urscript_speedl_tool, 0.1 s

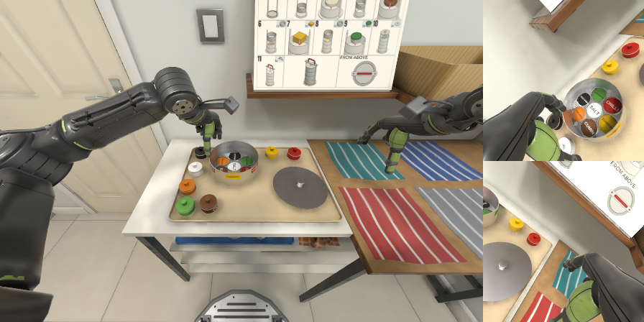R 360 283 331, 0 100 0, 0 0 100, 96, tips 15 -12 123, 23 106 124, 6 106 125, -10 40 66, -21 39 60. L -91 309 410, -1 100 -1, -17 -1 -98, 75, tips 15 -2 124, 23 -92 125, 6 -92 125, -10 -40 66, -21 -39 59. Base. Head 0 43. Camera 1284, 0 68 73, 100 0 0

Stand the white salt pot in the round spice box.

speedl(in_tool([0.000, 0.000, 0.000, 0.00, 0.00, 0.00]), a=5) # right
rq_move(0) # right
set_thumb([0.000, 0.000, 0.000]) # right
set_index([0.000, 0.000, 0.000]) # right
set_middle([0.000, 0.000, 0.000]) # right
set_ring([0.000, 0.000, 0.000]) # right
set_little([0.000, 0.000, 0.000]) # right
speedl(in_tool([-0.134, -0.030, 0.055, 0.00, -0.01, 0.26]), a=5) # left
rq_move(82) # left
set_thumb([0.000, -0.015, 0.003]) # left
set_index([0.000, 0.067, -0.003]) # left
set_middle([0.010, 0.018, 0.000]) # left
set_ring([0.000, 0.000, 0.000]) # left
set_little([0.000, 0.000, 0.000]) # left
set_base([0.000, 0.000, 0.00])
set_head([0.00, 0.00])
